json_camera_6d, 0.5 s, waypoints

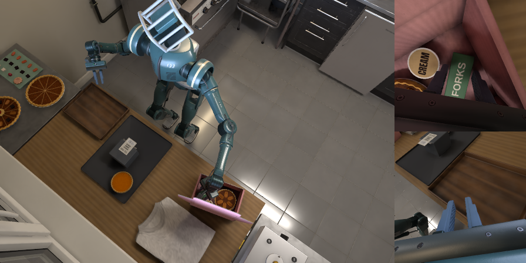R -591 -301 1564, 12 96 27, -98 15 -9, 20. L 38 349 1449, -27 48 83, -47 -82 33, 46. Base. Camera 1492, 4 -38 -92
{"right": {"position": [-0.591, -0.301, 1.564], "rotation": [0.130, 0.255, -0.958, -0.984, 0.151, -0.094], "gripper": 0.020}, "left": {"position": [0.038, 0.349, 1.449], "rotation": [-0.841, 0.307, -0.445, -0.472, -0.820, 0.325], "gripper": 0.046}, "base": [0.000, 0.000, 0.000]}

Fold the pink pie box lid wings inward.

{"right": {"position": [-0.591, -0.301, 1.564], "rotation": [0.130, 0.255, -0.958, -0.984, 0.151, -0.094], "gripper": 0.021}, "left": {"position": [0.048, 0.289, 1.344], "rotation": [-0.841, 0.308, -0.445, -0.472, -0.820, 0.325], "gripper": 0.046}, "base": [0.000, 0.000, 0.000]}
